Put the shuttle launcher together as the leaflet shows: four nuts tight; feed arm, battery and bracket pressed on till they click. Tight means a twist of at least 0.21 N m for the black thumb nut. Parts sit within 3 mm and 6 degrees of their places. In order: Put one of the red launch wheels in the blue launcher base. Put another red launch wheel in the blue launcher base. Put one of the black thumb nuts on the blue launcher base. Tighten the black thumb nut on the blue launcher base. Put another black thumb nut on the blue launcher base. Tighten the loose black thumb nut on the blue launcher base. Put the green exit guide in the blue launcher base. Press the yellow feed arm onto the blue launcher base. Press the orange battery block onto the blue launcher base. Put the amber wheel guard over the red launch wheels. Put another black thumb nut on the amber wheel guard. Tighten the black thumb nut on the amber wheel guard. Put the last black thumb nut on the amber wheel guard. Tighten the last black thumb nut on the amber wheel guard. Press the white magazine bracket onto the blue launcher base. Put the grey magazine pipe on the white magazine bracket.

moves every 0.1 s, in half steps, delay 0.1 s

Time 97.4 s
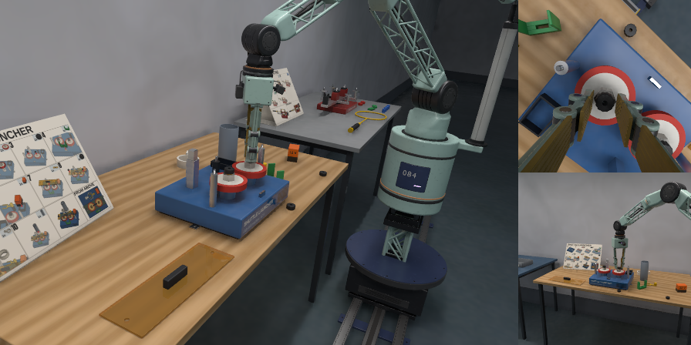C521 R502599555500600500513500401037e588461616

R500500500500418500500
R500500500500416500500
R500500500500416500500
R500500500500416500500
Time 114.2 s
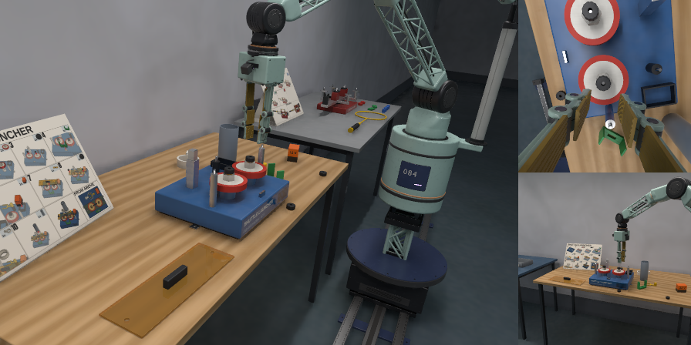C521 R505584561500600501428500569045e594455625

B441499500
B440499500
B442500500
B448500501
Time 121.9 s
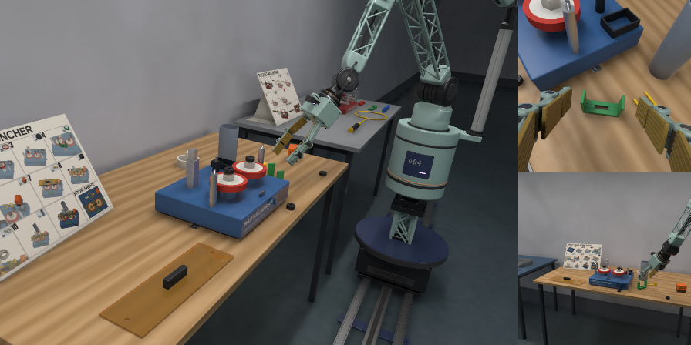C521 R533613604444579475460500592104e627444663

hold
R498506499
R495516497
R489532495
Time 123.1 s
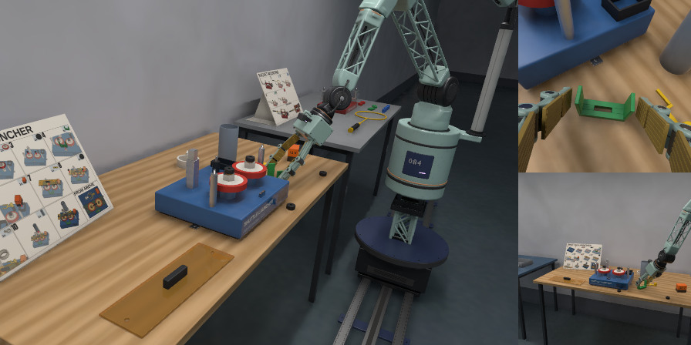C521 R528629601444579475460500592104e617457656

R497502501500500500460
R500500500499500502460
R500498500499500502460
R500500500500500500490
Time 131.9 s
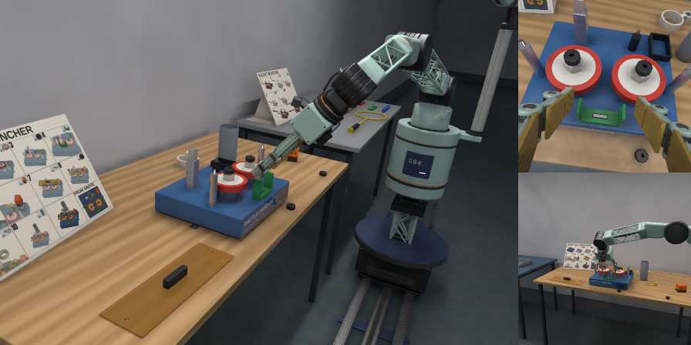C521 R515598532444579526543500590098e628513607

R506458564502492505460
R508474573502492505460
R509482581504490504460
R508490587504490504461
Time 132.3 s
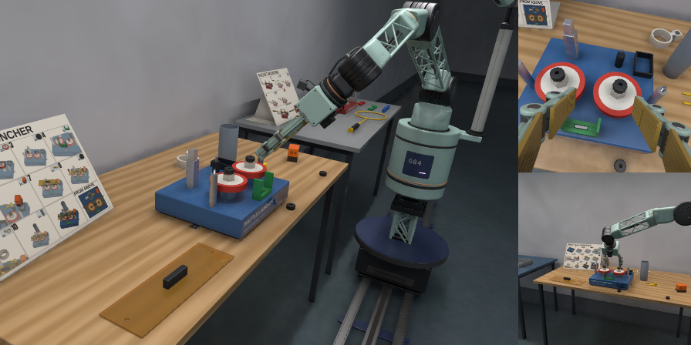C521 R516589544438575523537501593085e632487616

R510494597504490506500
R510498606504488506500
R512500614504486506500
R510502622505486507500
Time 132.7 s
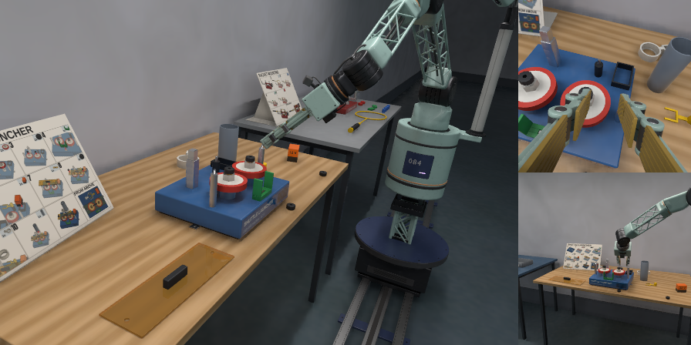C521 R518587564431570519528501596046e636466629

R512512627505486507500
R511528624505488507500
R509544619504488506500
R510556608504490506500
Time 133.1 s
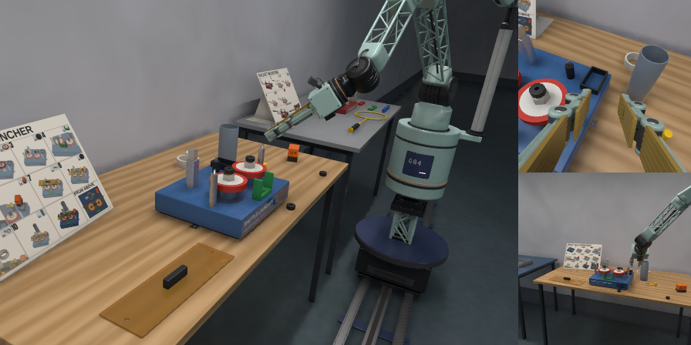C521 R520590589424564511515501599046e637451643

R509566603503490508500
R508574600504490509500
R508582600503490508500
R507584598503490508500
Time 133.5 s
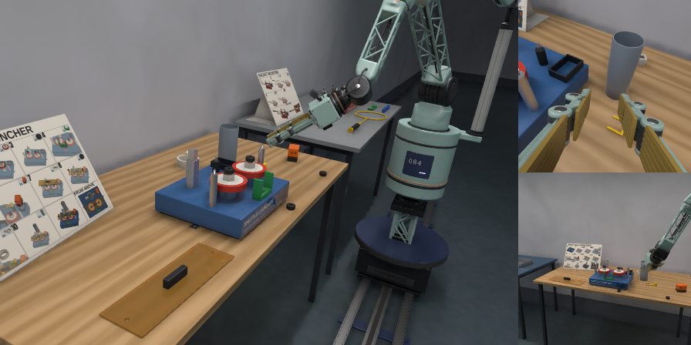C521 R522601609420560505507501600046e631450649

R507578589501490507500
R508564573502492505500
R506546555503494504500
R503530538501496503500
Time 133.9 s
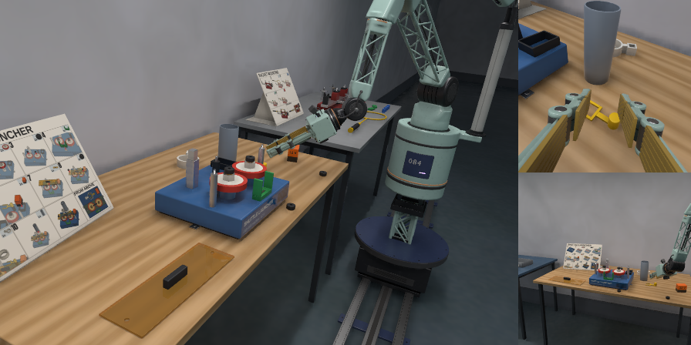C521 R524618628416555498498501600046e619459652

R501516521
hold
R500502500
hold
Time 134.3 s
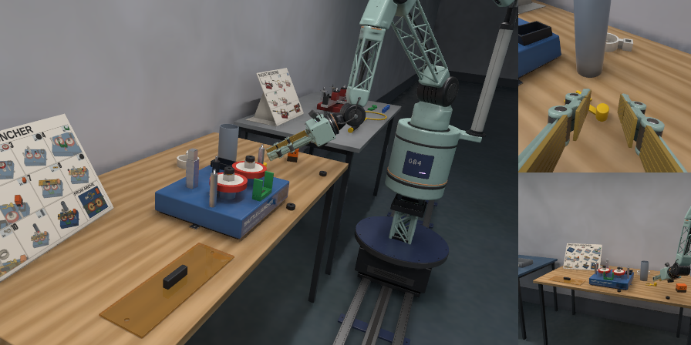C521 R525623635415553495495501600046e614462653

hold
R497504501
R491512500
R485524499
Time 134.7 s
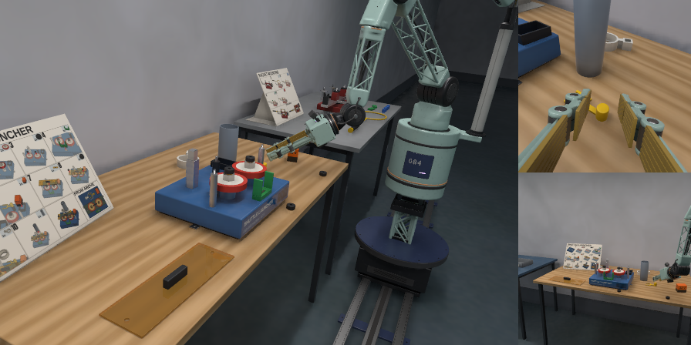C521 R525623635415553496496500600046e614463653

R478534500502498501500
R473538500
R476536499
R483528498
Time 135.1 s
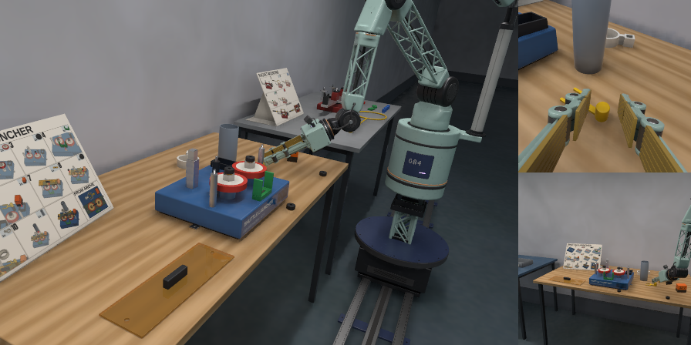C521 R520630635415553496495499600046e609469652

R489518499500498500460
R496510500500498500460
R500502500500500500460
hold
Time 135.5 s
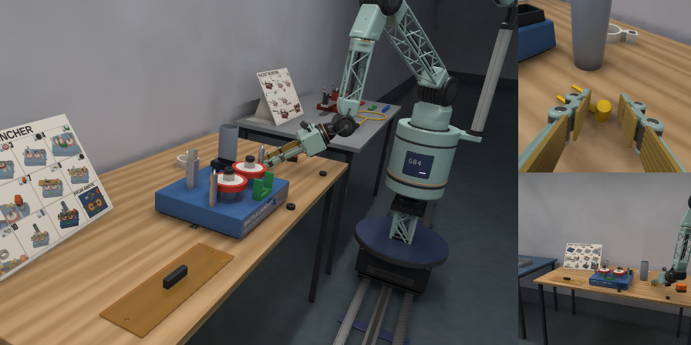C521 R518634634415553496495499600046e606473651

R500502500
R500502500501500498460
hold
R500502500
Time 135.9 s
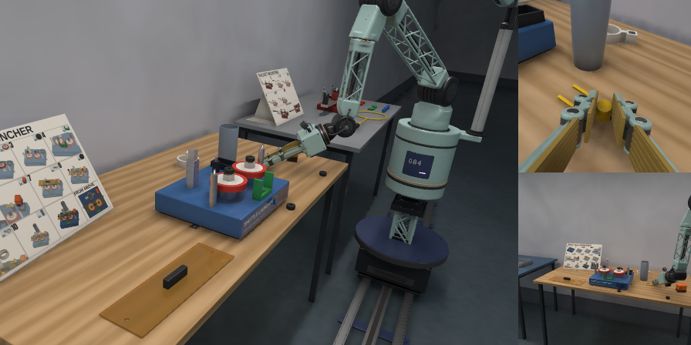C521 R518634635415552496495500600022e606473651

hold
hold
R500492500
R499482497
R494464490
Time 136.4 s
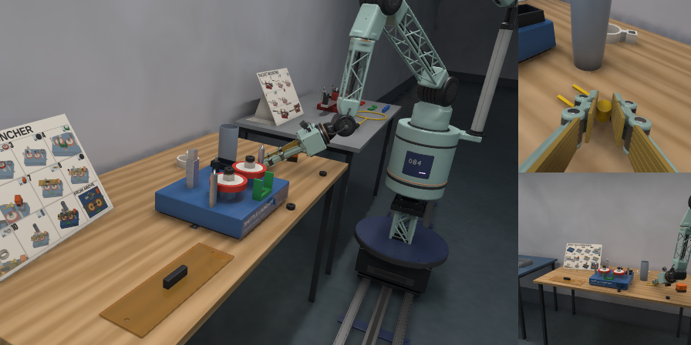C521 R518633634415553496495499600022e606473651

R488452480
R478438464
R467426445
R455424426
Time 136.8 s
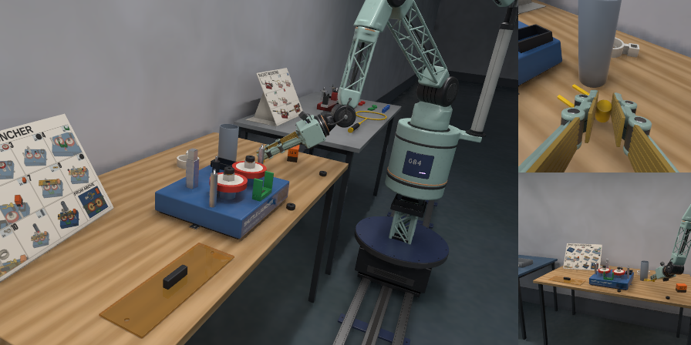C521 R514622629415553496495499600022e611465653

R446426412500498500500
R439430402
R439434400
R438440397
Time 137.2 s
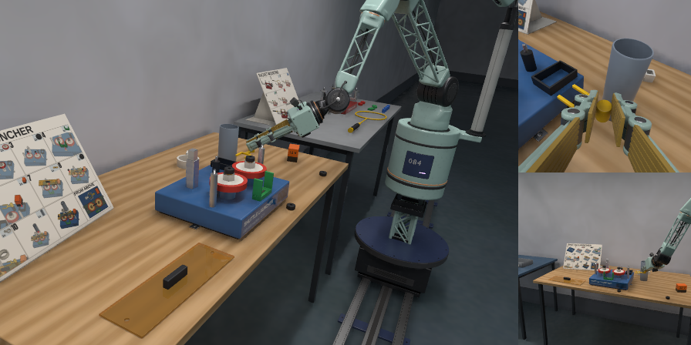C521 R503607610416554497495498600022e618459652

R434448395496496503500
R433458392
R433468392
R435482398
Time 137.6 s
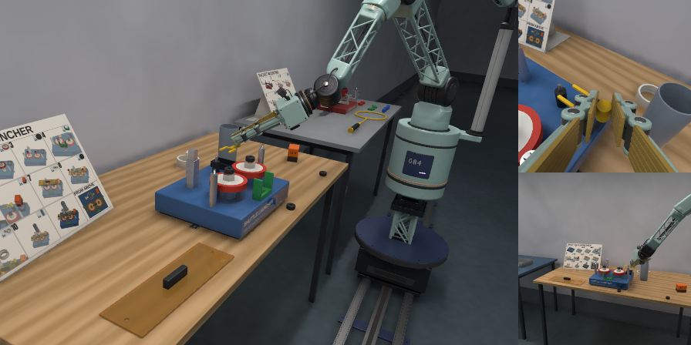C521 R489597588416555496495499600022e619463647

R440494409499494506500
R452504427
R464510446
R478512469
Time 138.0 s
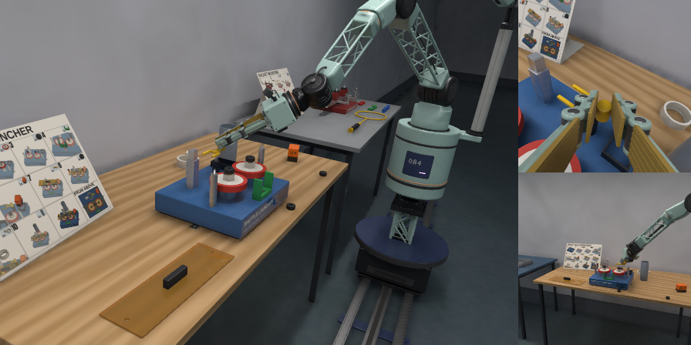C521 R478596570416554495494499600022e615475639

R488512487
R494508499
hold
hold
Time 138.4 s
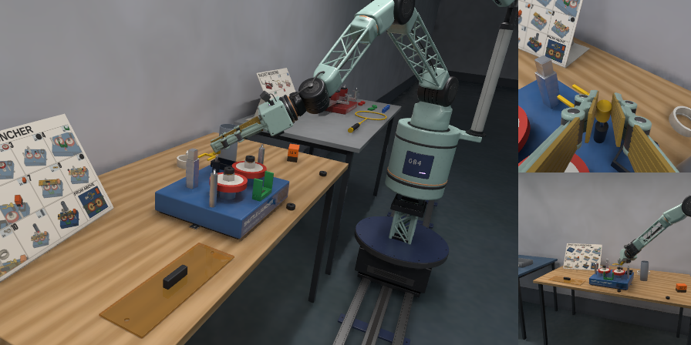C521 R476598567415553494492499600022e614480637

R502500501
hold
hold
R499504502
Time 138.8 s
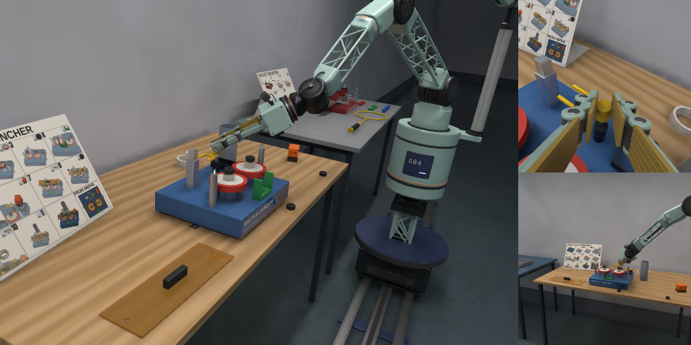C521 R476598567415553494492499600022e614480637

R499508502499500497500
R499508502
R501506503
R502506501
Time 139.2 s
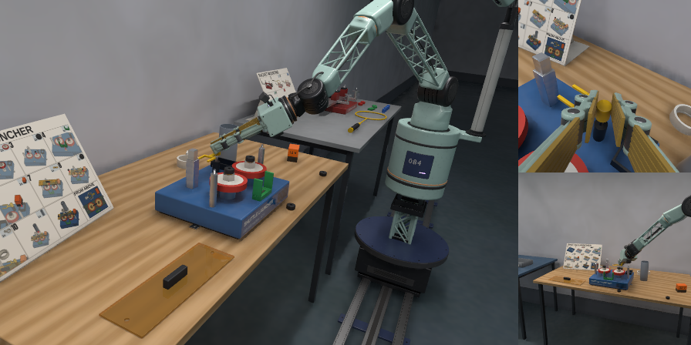C521 R476599568416554494492500600022e613480637

R500510500
R500512500
R500512500
R501512498
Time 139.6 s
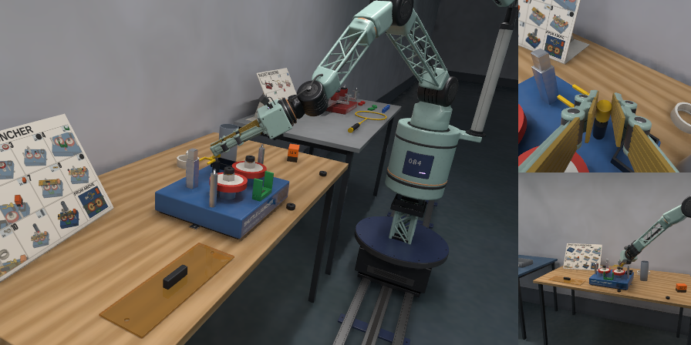C521 R476601568416554494492500600022e613481637

R501514498
R500510500
R500504500
hold
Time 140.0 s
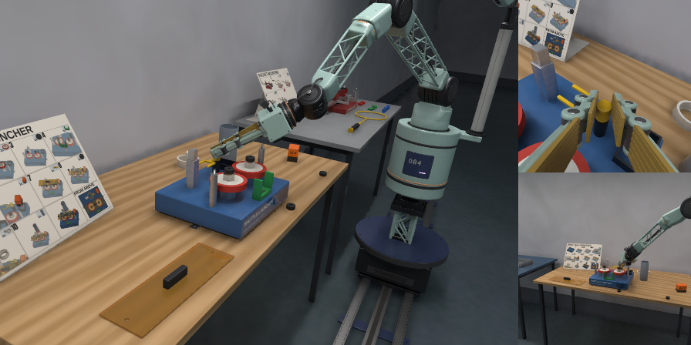C521 R476604568416554494492500600022e612482636

hold
hold
R500500500
R500502500
R500506500
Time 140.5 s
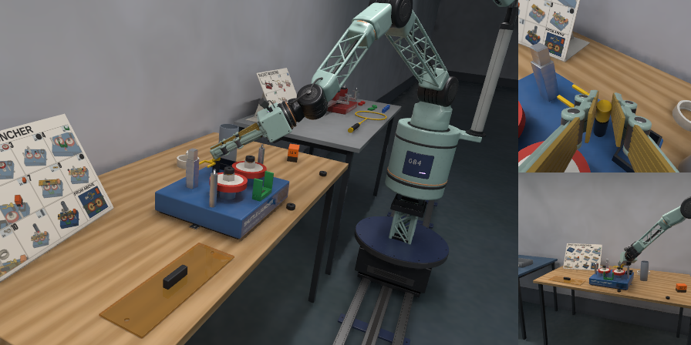C521 R476604568416554494492500600022e612482636

R500510500
R500512500
R500512500500498500500
R500516500
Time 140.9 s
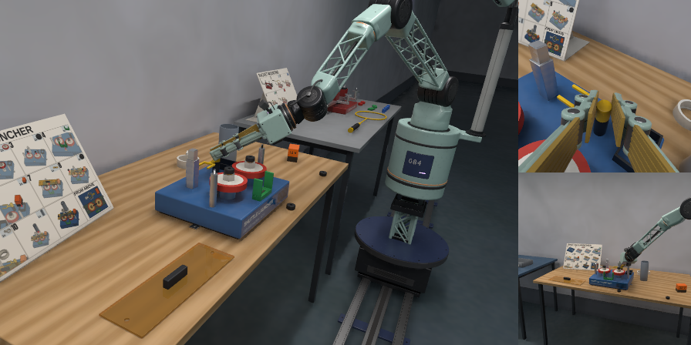C521 R476605568416553494492500600022e612483636

R500522500
R500526500
R498502499500500500500
R498500499501500498500
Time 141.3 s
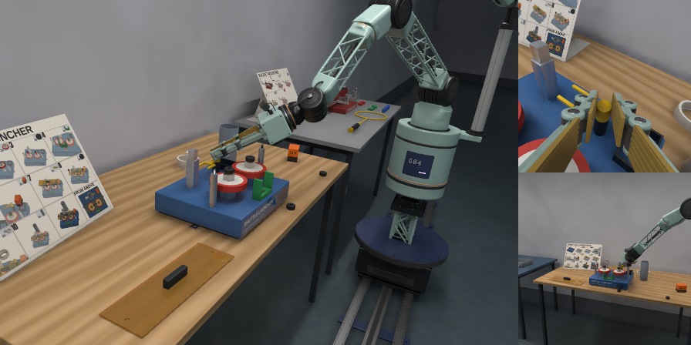C521 R476605568415552493491500600022e612484636

hold
hold
hold
hold
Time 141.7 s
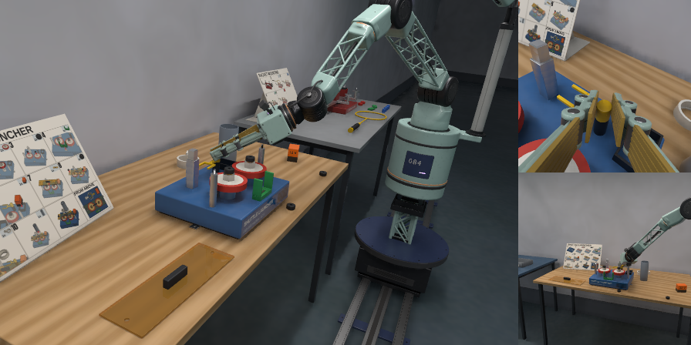C521 R476605568416553493492500600022e612483636

R500498500
R500498500501500498500
hold
hold
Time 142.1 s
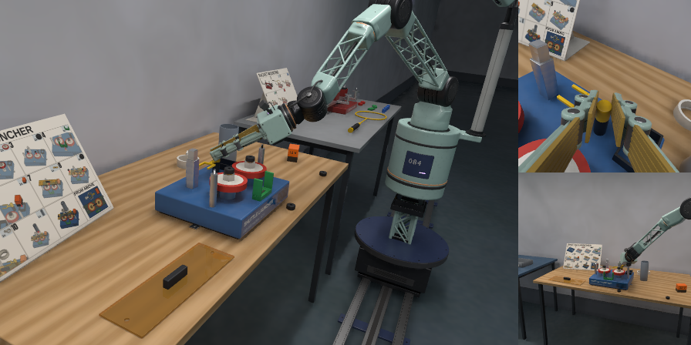C521 R476605568416554494492499600022e612483636

hold
R500496500500500500518
hold
hold
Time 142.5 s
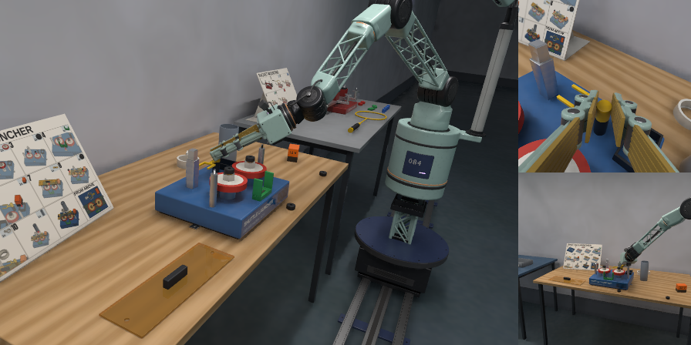C521 R476605568416554494492500600023e612483636

hold
hold
R500502500
hold
hold
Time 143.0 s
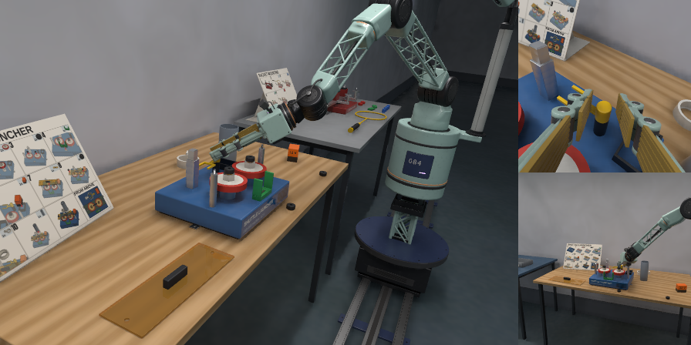C521 R476605568416554494492500600040e612483636

hold
R500488500
R500472500
R502446501
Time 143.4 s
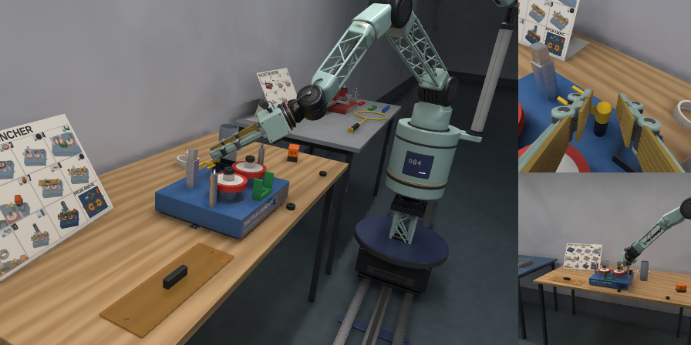C521 R476603568416553493492500600040e612483636

R502428501
R500416500
R500418500500500500500
R500438500
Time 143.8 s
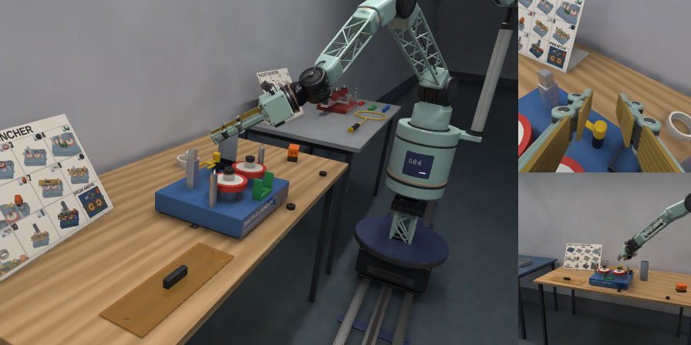C521 R476588568416553493492500600040e615475639

R500458500
R498484499
R498494499
hold
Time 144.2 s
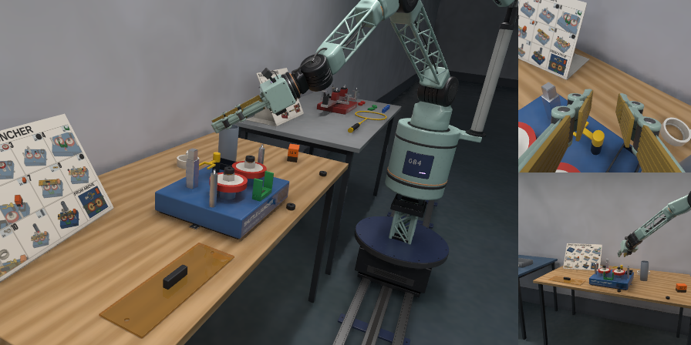C521 R476581568416554493492500600040e618470642

hold
hold
B504500500
B512500500
B522500500
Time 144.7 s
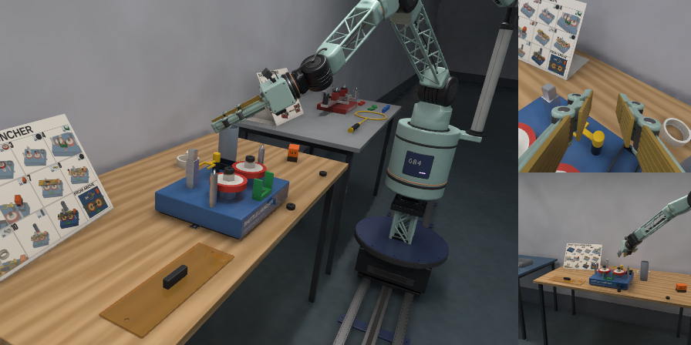C521 R476581567416553493492500600040e617470641

B531501501
B538501501
B546500501
B552500500
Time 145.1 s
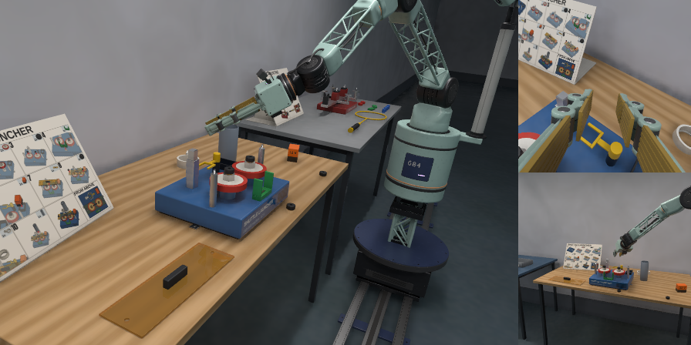C521 R471581556416553493491500600040e613470631

B558500500
B562500501
B566501501
B568501501
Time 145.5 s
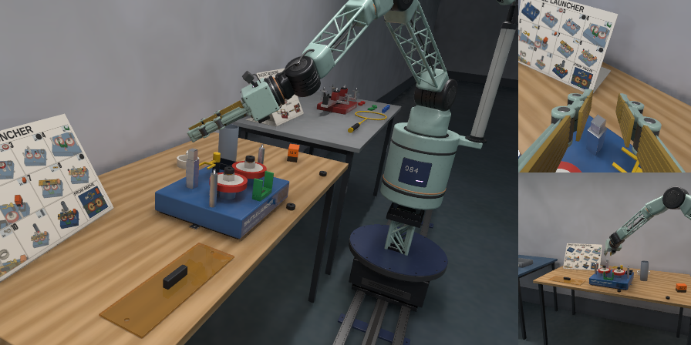C521 R461581535416553493491500600040e602470609

B569500501
B568500501
B567500501
B564500501
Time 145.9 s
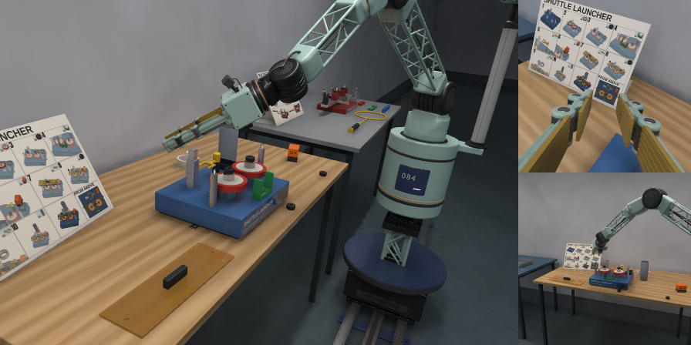C521 R449581508416553493491500600040e590470583

B560500501
B555500501
B550500500
B543500500
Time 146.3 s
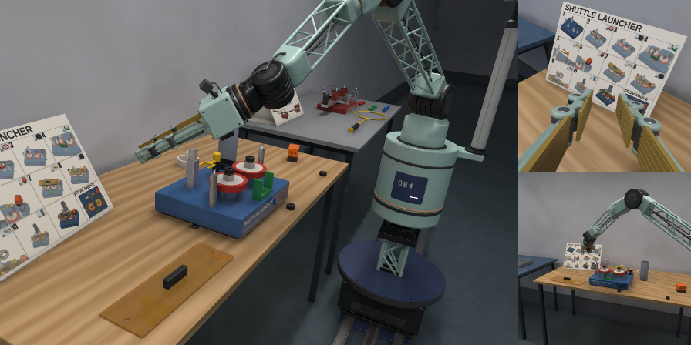C521 R439581485416553493491500600040e580470560

B535500500
B526500501
B518500501
B509500500
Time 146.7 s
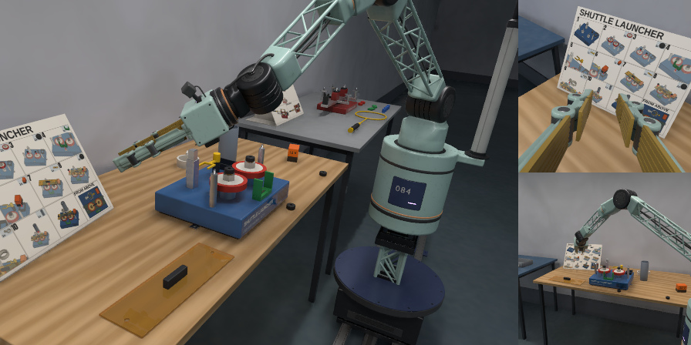C521 R432581471416554493491499600040e573470546

hold
hold
hold
hold
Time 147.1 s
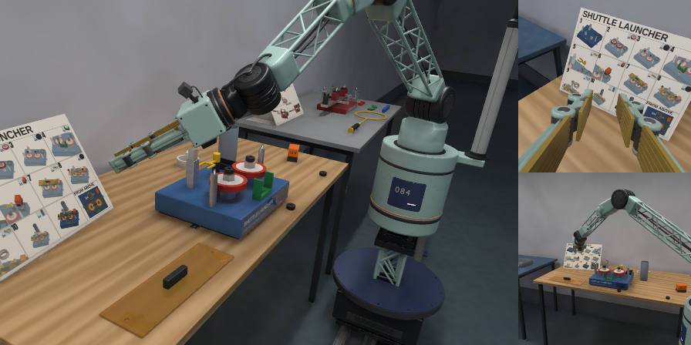C521 R431581469416553493491500600040e572470544

hold
R506500510500502500526
R513500522500506500500
R525500544500512500500
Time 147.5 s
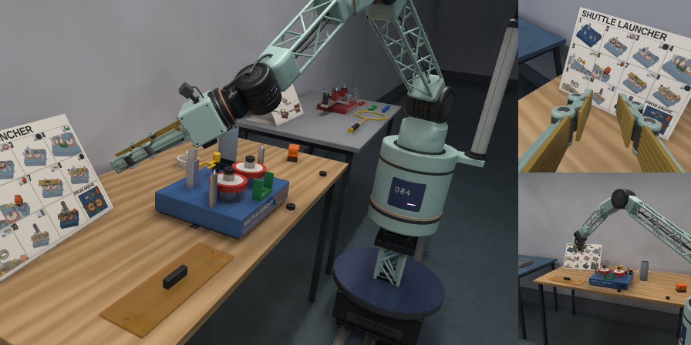C521 R432581470416553493492500600040e572469544

R536502563501516498500
R549504585501522498500
R560504604501528498500
R565504616501532498500
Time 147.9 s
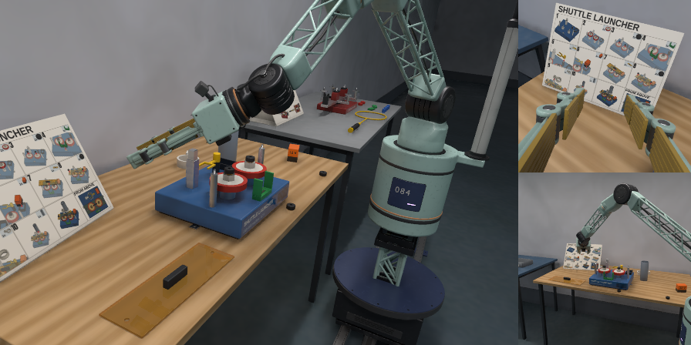C521 R440581484415553502503501600066e576463547

R565504620504536497500
R567504621504536496500
R568504619504536496500
R569502622504538497500
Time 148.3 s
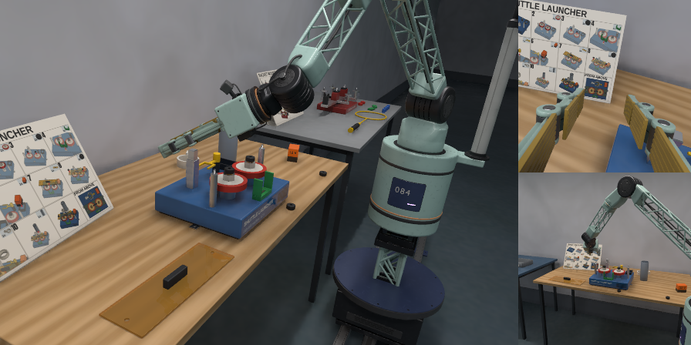C521 R454582508418554519523501597066e582454551

R568506619504538497500
R568508619504538496500
R567508621503538495500
R568512619502538496500
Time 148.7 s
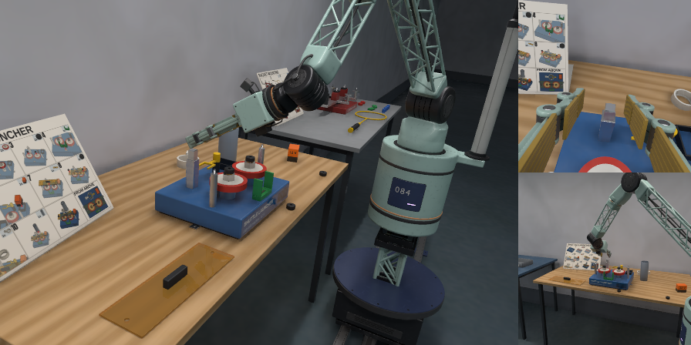C521 R467582530423554534542502591066e586447556

R568516619504538497500
R566522618504536496500
R566526618504536496500
R567528616502536496500
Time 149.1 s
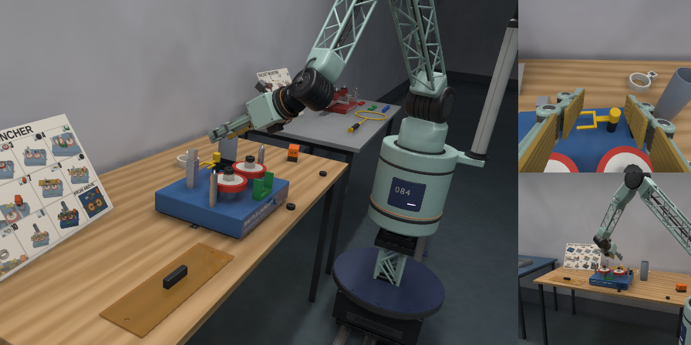C521 R482586557435555552563501578066e587443560

R568530615502536496500
R567530616502536496500
R569532617502536496500
R569530616502536496500
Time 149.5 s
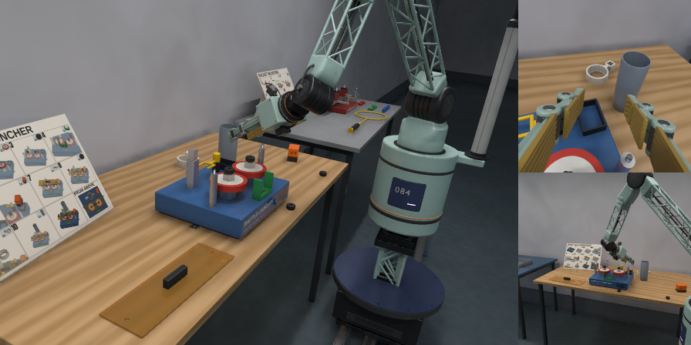C521 R496592581448556564578502562066e584442565

R567530616502536496500
R568530615502536496500
R567530616502536496500
R568530615502534496500
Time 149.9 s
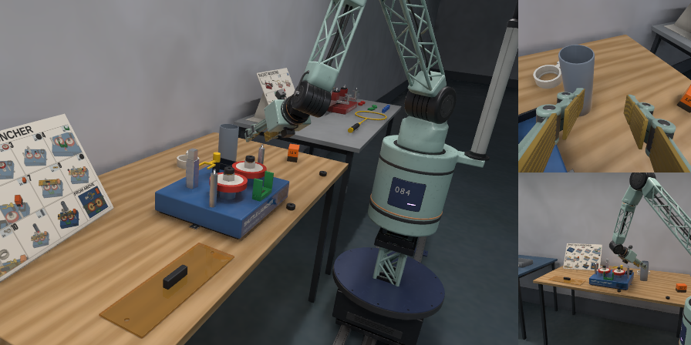C521 R510599605463556574590502543066e579442570

R569530617502534496500
R569530616500534496500
R568532615499534497500
R568532615499534497500
